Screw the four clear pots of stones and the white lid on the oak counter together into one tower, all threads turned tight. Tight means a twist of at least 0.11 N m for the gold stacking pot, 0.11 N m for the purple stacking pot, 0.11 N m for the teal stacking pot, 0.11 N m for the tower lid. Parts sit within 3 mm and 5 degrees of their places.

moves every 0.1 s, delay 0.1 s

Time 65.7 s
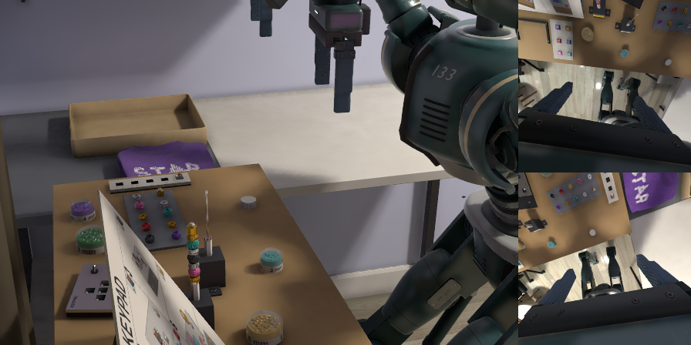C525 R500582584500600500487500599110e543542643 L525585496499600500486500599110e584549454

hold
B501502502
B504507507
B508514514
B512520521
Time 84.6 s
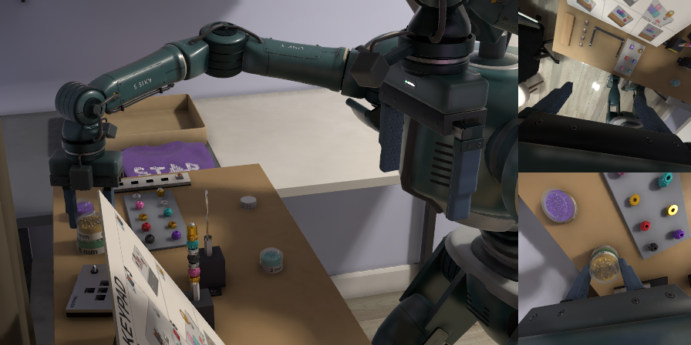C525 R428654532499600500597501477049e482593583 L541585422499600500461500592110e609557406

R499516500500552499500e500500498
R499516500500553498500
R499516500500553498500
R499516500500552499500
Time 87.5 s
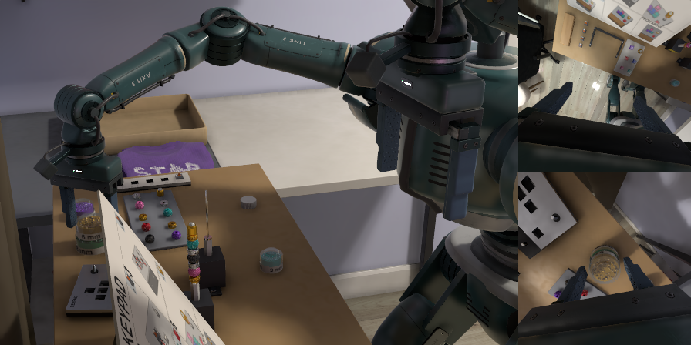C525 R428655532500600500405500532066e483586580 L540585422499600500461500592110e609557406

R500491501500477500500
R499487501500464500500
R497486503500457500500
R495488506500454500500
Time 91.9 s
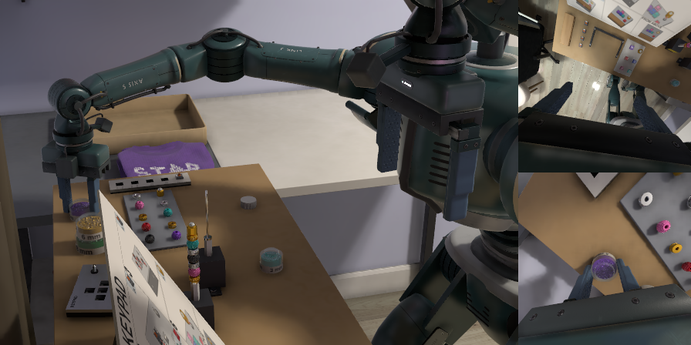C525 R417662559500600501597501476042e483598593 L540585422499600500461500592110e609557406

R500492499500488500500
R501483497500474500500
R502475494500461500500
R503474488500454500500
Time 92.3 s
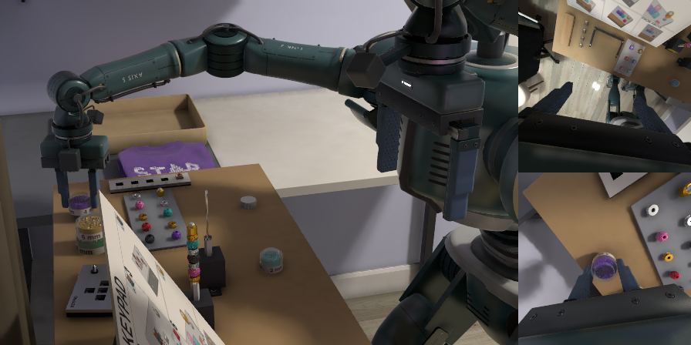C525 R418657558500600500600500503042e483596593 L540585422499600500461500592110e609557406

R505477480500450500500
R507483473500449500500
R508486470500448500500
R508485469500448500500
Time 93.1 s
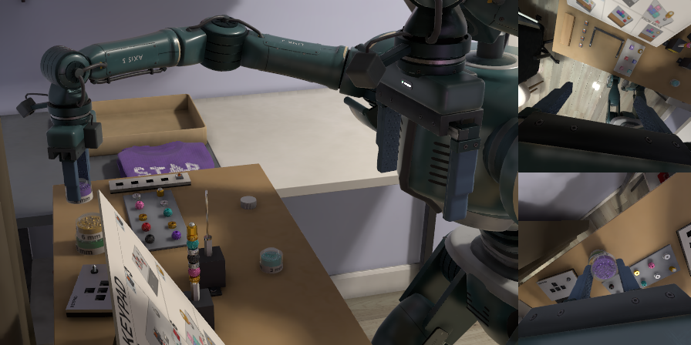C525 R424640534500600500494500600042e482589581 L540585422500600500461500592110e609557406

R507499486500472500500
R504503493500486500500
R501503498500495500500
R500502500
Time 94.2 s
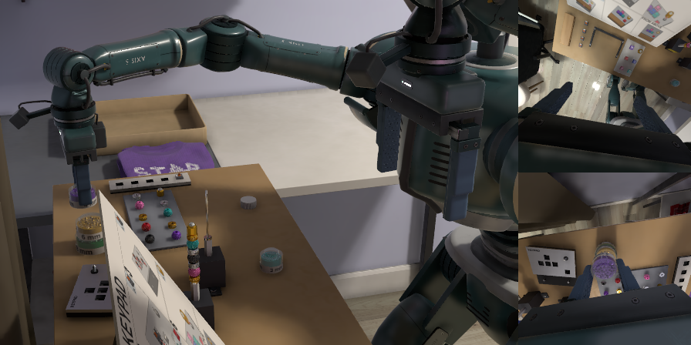C525 R426640531500600500468500595042e482589580 L540585422499600500461500592110e609557406

R501511502500500501500
R501514502
R501514501
R500511501
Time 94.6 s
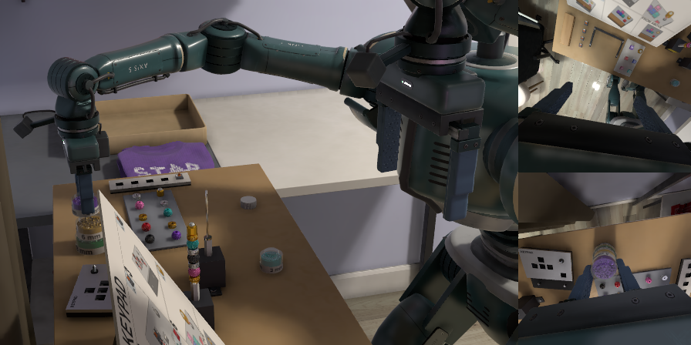C525 R427645531500600500468500595042e482591582 L540585422499600500461500592110e609557406

R500509500
R500508500
R500508500
R500510500500502500500
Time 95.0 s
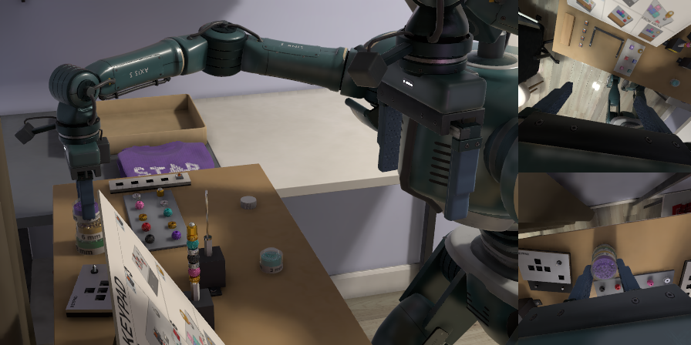C525 R427647532499600500468500595042e482592582 L541585422499600500461500592110e609557406

R500510500500512500500
R500510500500525499500
R500510500499539499500
R501510500499550499500
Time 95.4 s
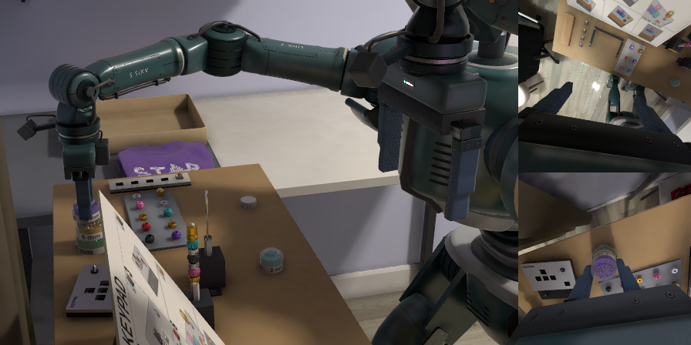C525 R427647532499600500501500600042e482592582 L541585422499600500461500592110e609557406

R501509499499555499500e500498500
R501509499500556499500
R501509498499556499500
R501509498499556499500
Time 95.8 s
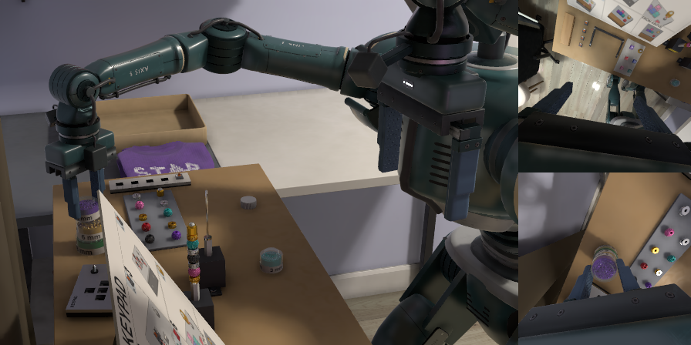C525 R427647532499600500574500567042e482591582 L541585422499600500461500592110e609557406

R501509498499556499500
R501509497499556500500
R501509497499556500500
R501509498499555500500e500498501
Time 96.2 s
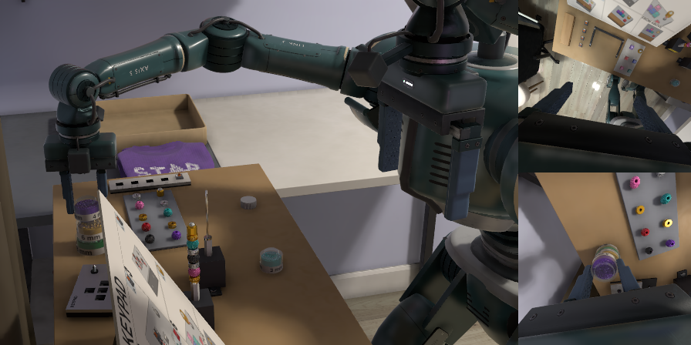C525 R427647532499600501600501501042e482590582 L541585422499600500461500592110e609557406

R501509497499555500500e501497501
R501509496499556500500e500498499
R501509497499556500500e500499500
R500509497499556500500e500500500
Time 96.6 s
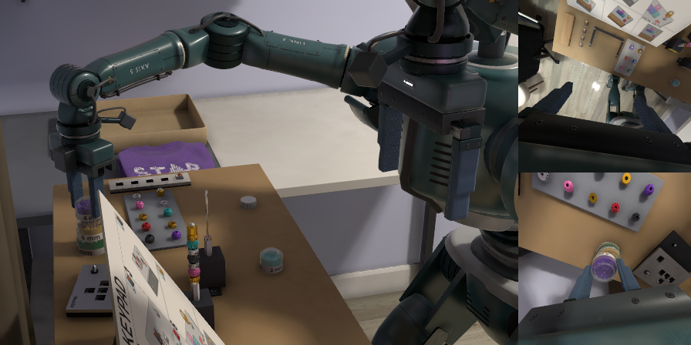C525 R427647532500600501562501421042e483588582 L541585422499600500461500592110e609557406

R500509497499556500500e500499499
R500509497499556500500e500498499
R500509497499556500500
R500509498499556500500
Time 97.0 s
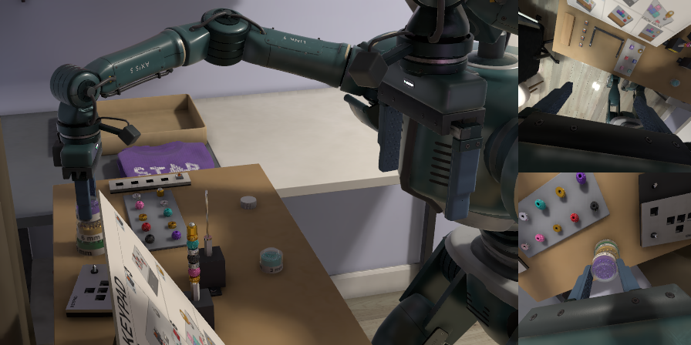C525 R427647532500600500494500400042e483587581 L541585422499600500461500592110e609557406

R500509498500556499500
R500509497500555499500
R499509498500556500500
R499508498500555500500
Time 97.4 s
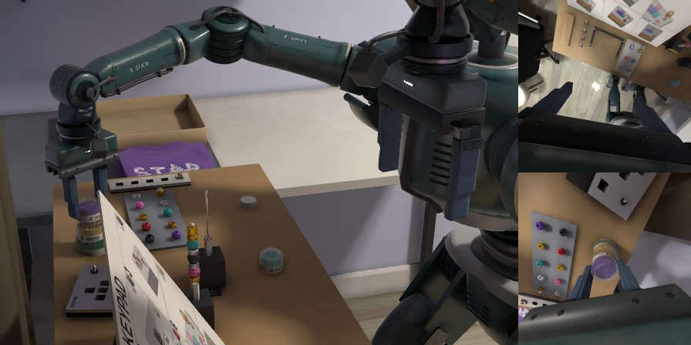C525 R427648532500600500423500437042e483585581 L541585422499600500461500592110e609557406

R499508498499555500500e500495496
R499508498500554500500
R499508499500545500500
R499508499500532500500
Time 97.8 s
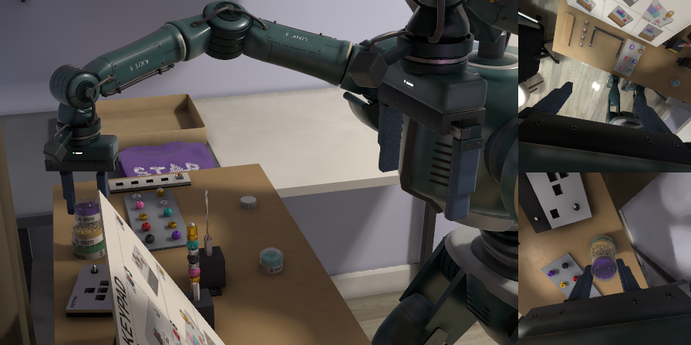C525 R427648531500600499401500510042e484583579 L541585422499600500461500592110e609557406

R499508500501517500500
hold
hold
R498507499
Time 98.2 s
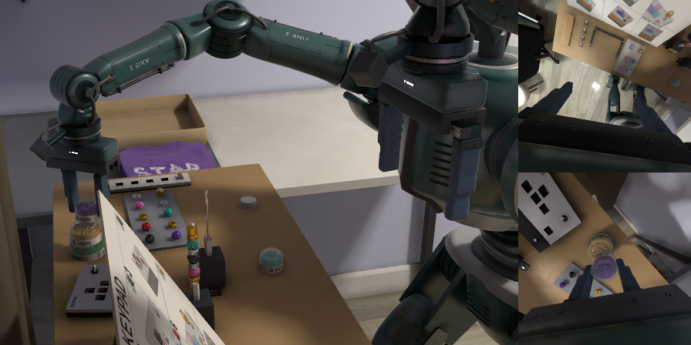C525 R427648532500600500405500531042e484582579 L541585422499600500461500592110e609557406

R498506499
R498502499
R498498500500499501500
R499495500500492501500
R500492500500482501500
R500492500500467500500
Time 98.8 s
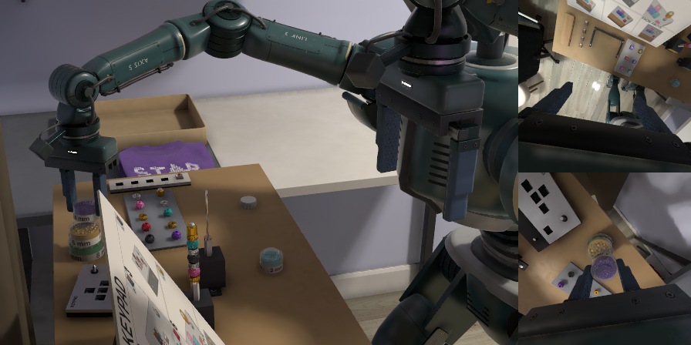C525 R427647531500600500404500526042e484582579 L540585422500600500461500592110e609557406

R500494500501455500500
R500495499501449500500
R500496499501448501500
R499497499500448501500
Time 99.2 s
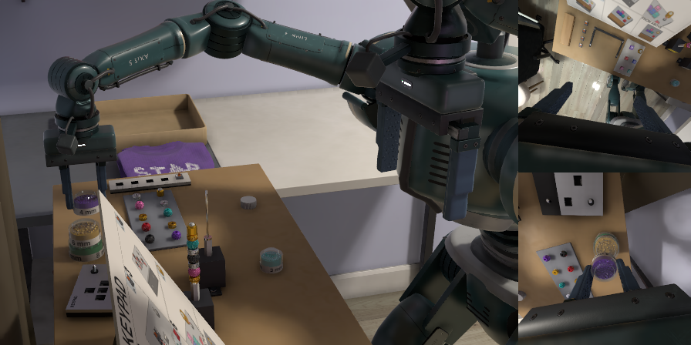C525 R427644531500600500406500466042e484583580 L540585422499600500461500592110e609557406

R499498498500447500500
R499499498501446500500
R499499498501447501500e499500497
R499499498500448500500
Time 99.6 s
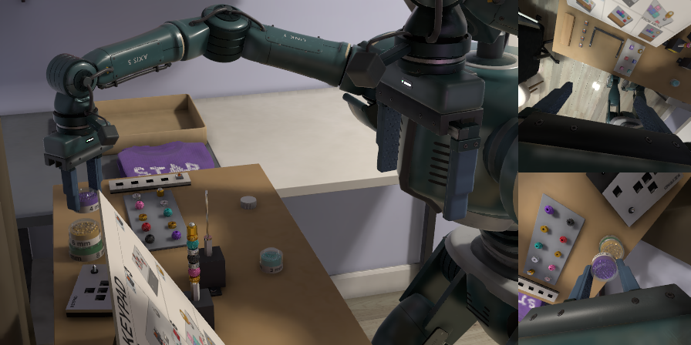C525 R427643531499600501468500405042e483584579 L540585422499600500461500592110e609557406

R499498497500448500500
R499499497500447500500
R499499498501447500500
R499499498501446501500
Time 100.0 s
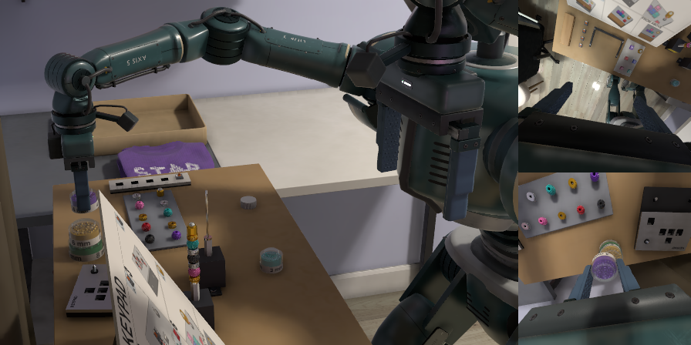C525 R426642530500600500544500410042e483586578 L540585422499600500461500592110e609557406

R499499498500447501500
R499499498500446500500
R499499498501447500500
R499499498501447500500e500500496
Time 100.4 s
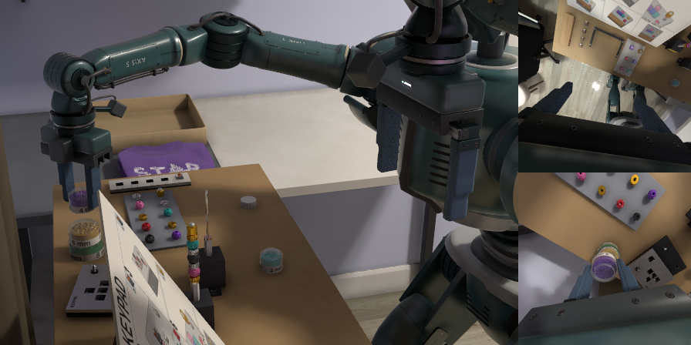C525 R426642529499600500595501469042e482588578 L540585422499600500461500592110e609557406

R499499498500446500500
R499498498500446500500
R499499498501447500500
R499499497501447500500
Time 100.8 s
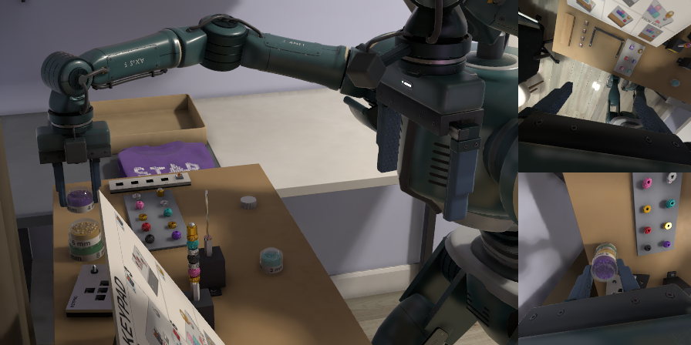C525 R425641528499600500593501538042e482588577 L540585422499600500461500592110e609557406

R499499497500447500500
R499498498500447500500
R499499498501447501500
R499499498501451501500
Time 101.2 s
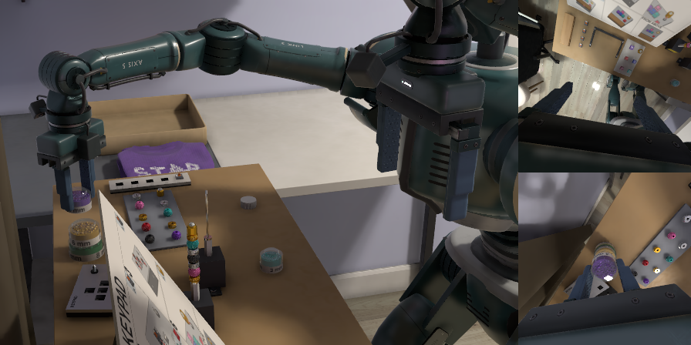C525 R425641527499600500537500593042e482590576 L540585422499600500461500592110e609557406

R499499498500457500500
R499499499500470500500e500498498
R500500500500484500500
R500499500500494500500
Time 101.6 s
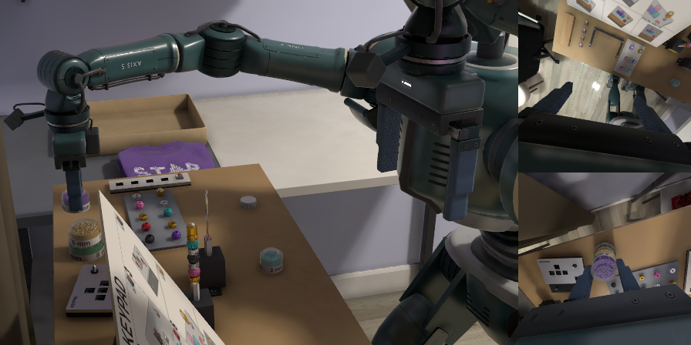C525 R424640526499600500474500597042e482589575 L540585422499600500461500592110e609557406

R500500500
hold
hold
hold
R502503500
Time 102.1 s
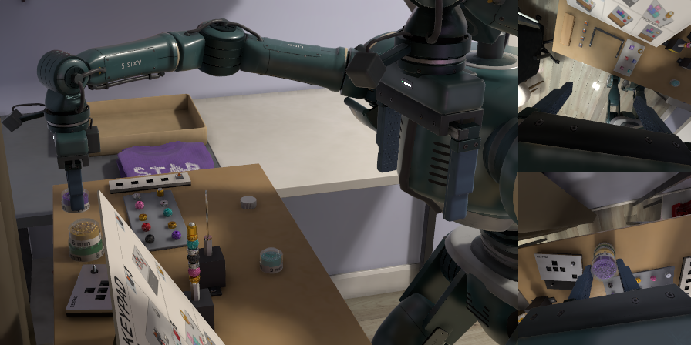C525 R424640526499600500472500596042e482590575 L540585422499600500461500592110e609557406

R504507500500499499500
R505511500
R504513500
R503513500
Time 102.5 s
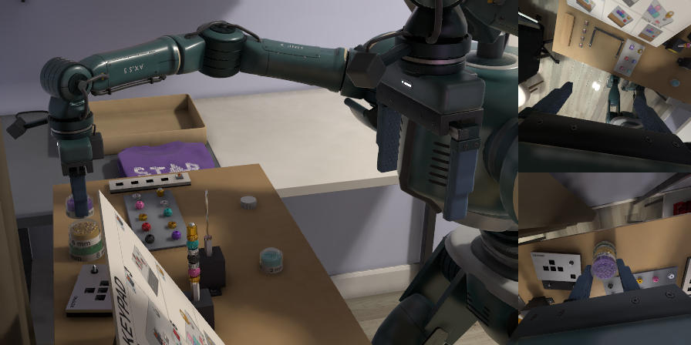C525 R426644526500600500471500596042e481591576 L540585422499600500461500592110e609557406

R501511500
R500510500
R500508501
R500506501
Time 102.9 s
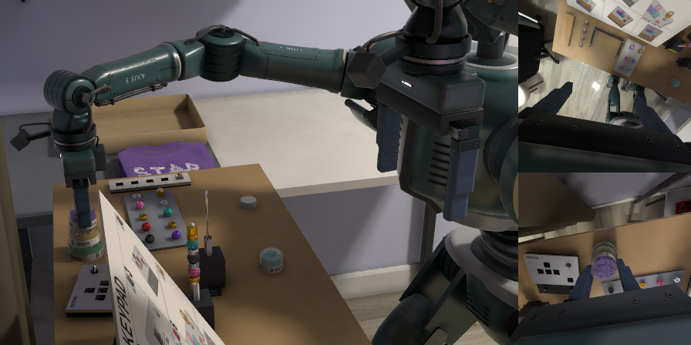C525 R426648526500600500471500596042e481593577 L540585422499600500461500592110e609557406

R500506500500503500500
R500507500501513499500
R500507500501525499500
R500507500500539500500
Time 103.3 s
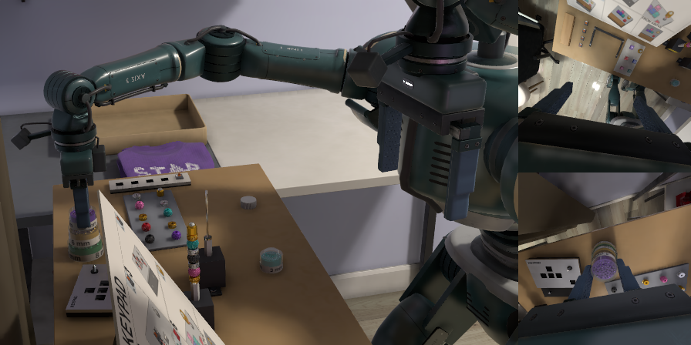C525 R427648526500600500484500599042e481593577 L541585422499600500461500592110e609557406

R500506501500549500500
R500506501500553500500
R500506501501556500500e500497499
R500506501501555499500e501496499
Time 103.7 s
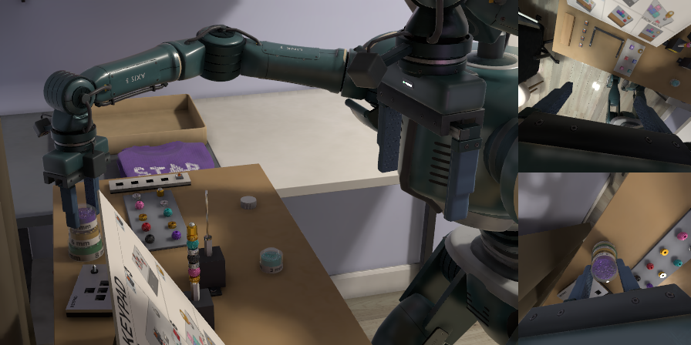C525 R426648526500600500561500579042e481592577 L541585422499600500461500592110e609557406

R500506500501555499500
R500506500501556500500
R500506500501555500500
R500506500501555499500
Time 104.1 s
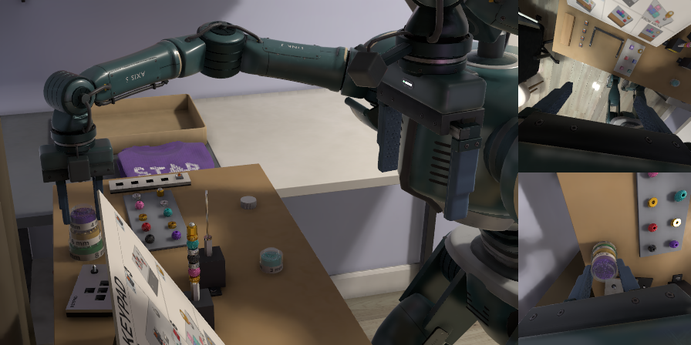C525 R426648526500600499600500508042e482591577 L541585422499600500461500592110e609557406

R500506500501555499500
R501506500501555499500
R501506500501555499500
R500505501501555498500e501496496
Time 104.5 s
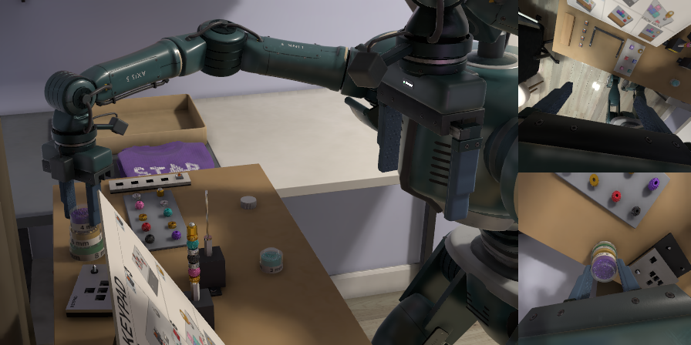C525 R426648526499600499581500441042e482590577 L541585422499600500461500592110e609557406

R500505501500555498500
R501505501500555498500
R501505500500555498500
R501505500500555498500
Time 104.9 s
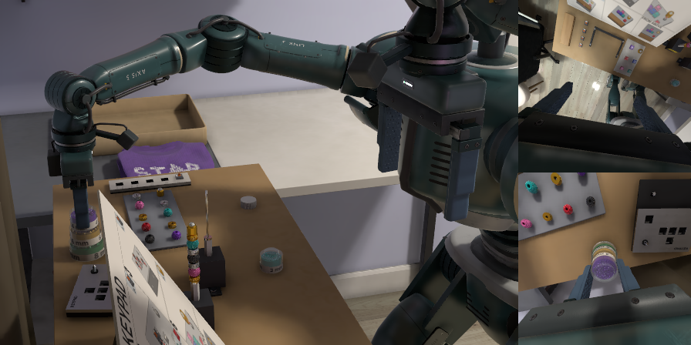C525 R426648526499600500502500400042e482588576 L541585422499600500461500592110e609557406

R501505500500555498500
R501505500500555498500
R501505499499555499500
R501505499499556499500e501496498
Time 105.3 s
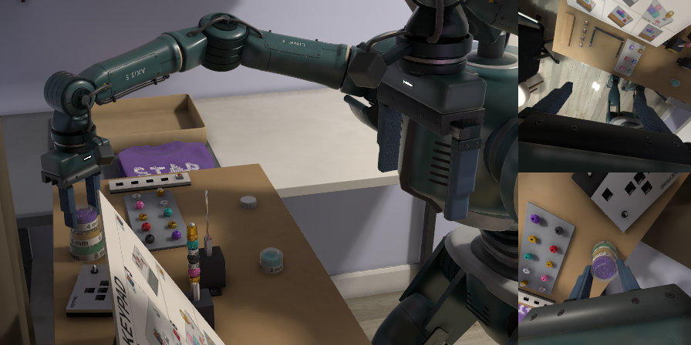C525 R426648526499600501429500430042e482587575 L541585422499600500461500592110e609557406

R501505500499556499500e501495497
R500505500499555499500
R500505499499553499500
R500505499499544500500
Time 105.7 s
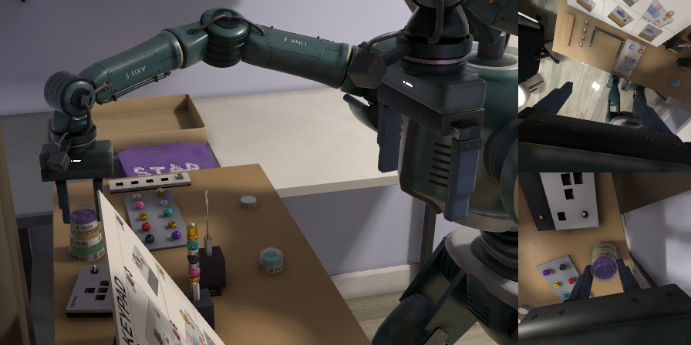C525 R426648526500600501400500503042e483585574 L541585422499600500461500592110e609557406

R500505499499532500500
R500505500499517500500
hold
hold
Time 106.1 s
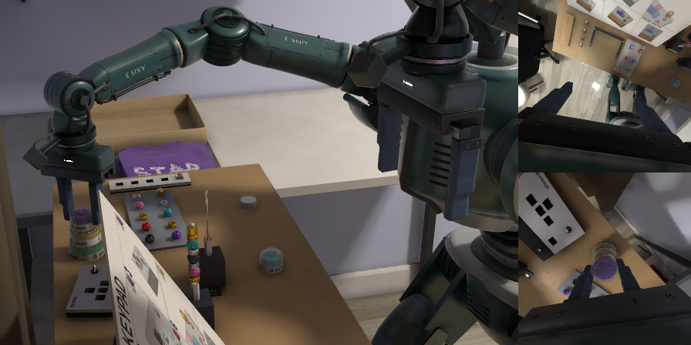C525 R426648526500600501405500532042e483584573 L541585422499600500461500592110e609557406

R500503500
R500501500499500500518
hold
hold
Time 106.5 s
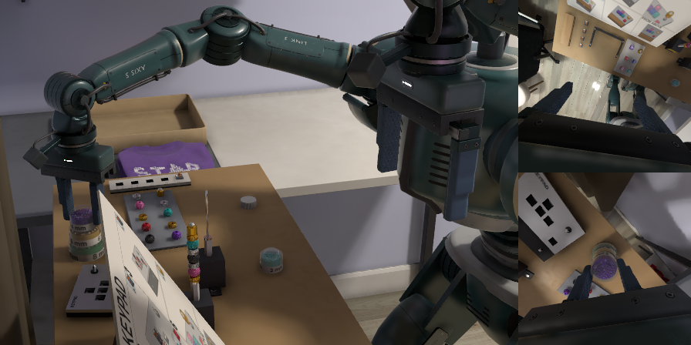C525 R427649526500600501405500532053e483584574 L540585422499600500461500592110e609557406

R500499499
R500499499500499500500
R499498500500492500500
R499498500500483500500
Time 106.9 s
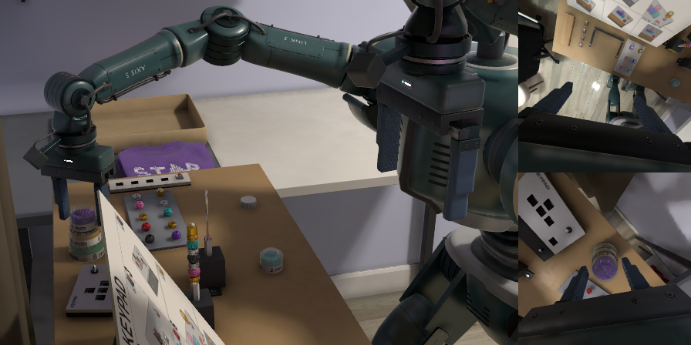C525 R426648526500600500404500528060e483584574 L540585422499600500461500592110e609557406

R500498500500471500500
R500500500500461500500
R500501500500453500500
R500500500500449500500
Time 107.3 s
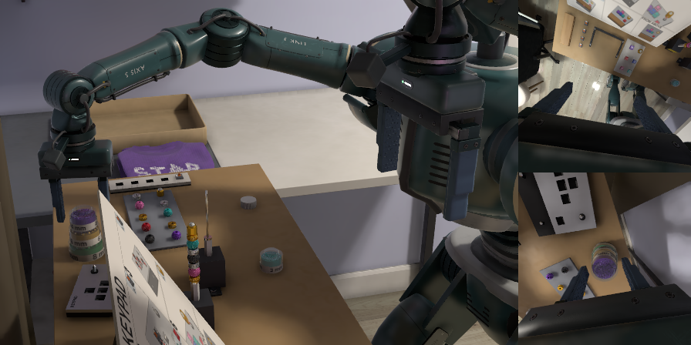C525 R426648526500600500404501473060e483586574 L540585422499600500461500592110e609557406

R500500500500448501500
R500500500500448500500
R500500500500448500500e500500500
R500500500500448500500
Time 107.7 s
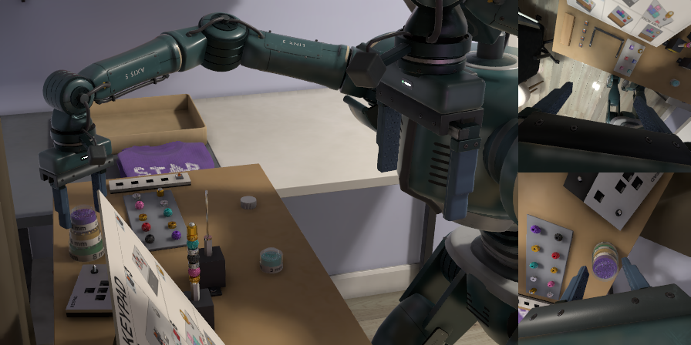C525 R426648526500600501451501413060e482587575 L540585422499600500461500592110e609557406

R500500499500447501500
R500501500500447500500
R500500500500447500500
R500500500499448500500
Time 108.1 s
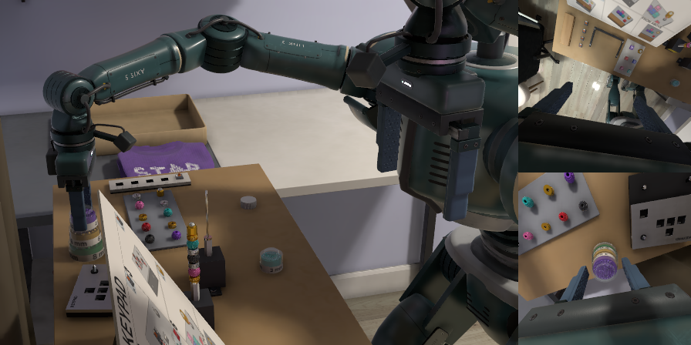C525 R426648526500600501527501404060e482588575 L540585422499600500461500592110e609557406

R500500500500448500500
R500500500500448500500
R500500499500448500500
R500500500500447500500
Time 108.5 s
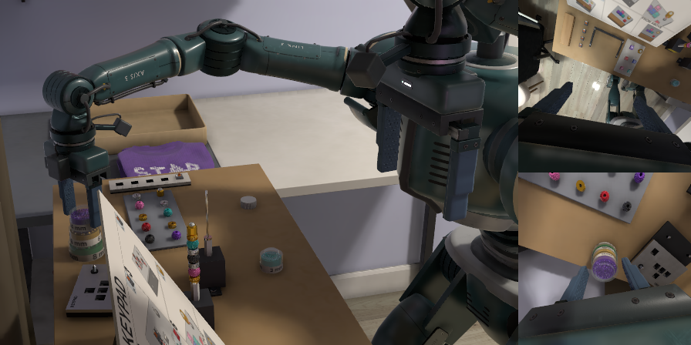C525 R426648526500600501587500451060e482590576 L540585422499600500461500592110e609557406

R500500500500448501500
R500501500499448500500e501500502
R500500500500447500500
R500499500500449500500
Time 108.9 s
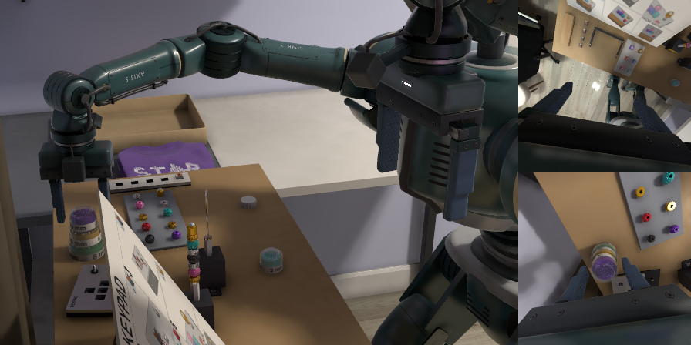C525 R426648526500600500596500528060e482591576 L540585422499600500461500592110e609557406

R501500500500456500500
R500500500500465500500
R500500500500480500500
hold
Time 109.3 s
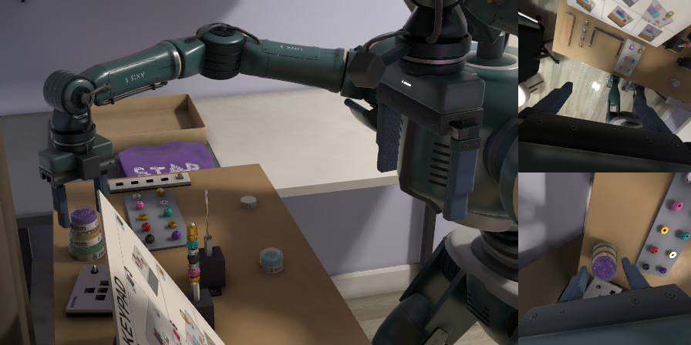C525 R426648526500600501571499570060e481592576 L540585422499600500461500592110e609557406

R500500500500499500500
R500500500500500500474
hold
hold
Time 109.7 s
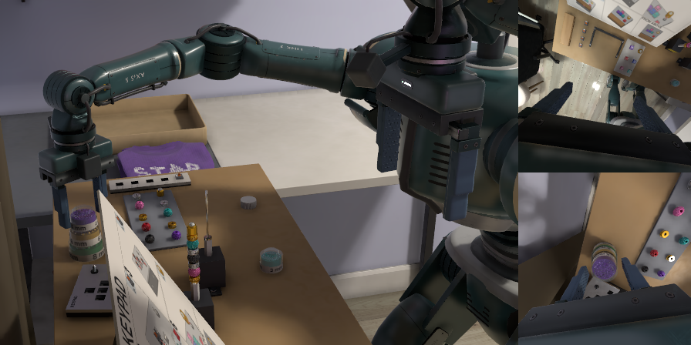C525 R426648526500600500569500572051e481592576 L540585422499600500461500592110e609557406

hold
hold
hold
R500501500500501500491
R500507500500506500500
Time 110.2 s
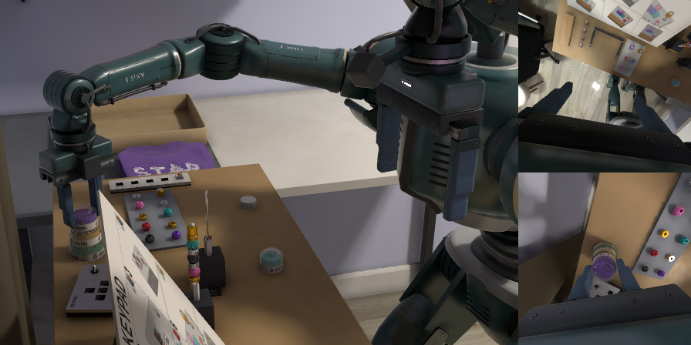C525 R426648526500600500570500571042e481592576 L540585422499600500461500592110e609557406

R500513500500512500500
R500514500500524500500
R500514500500536500500
R500514500500544499500
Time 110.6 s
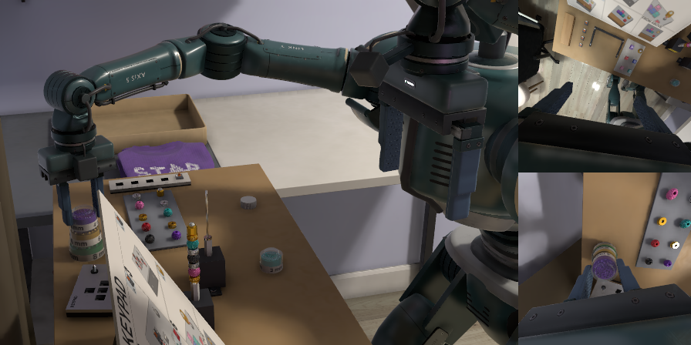C525 R426648526500600500586500550042e481592576 L541585422499600500461500592110e609557406

R500514500500549499500
R500514500500551499500e500500500
R500514500500553499500
R500514500500553499500
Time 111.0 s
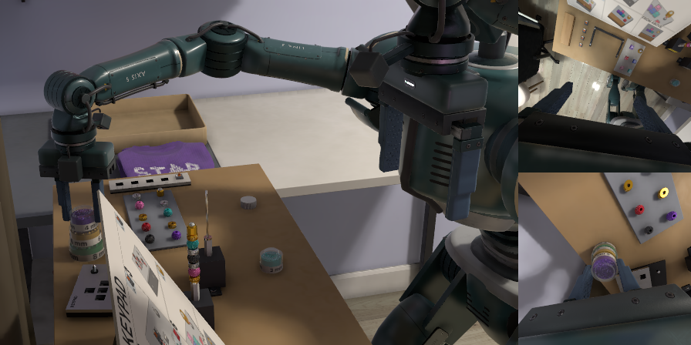C525 R426648526500600500598500480042e482591576 L541585422499600500461500592110e609557406

R500514500500552499500
R500514500500552499500
R500514500500553499500
R500514500500554499500
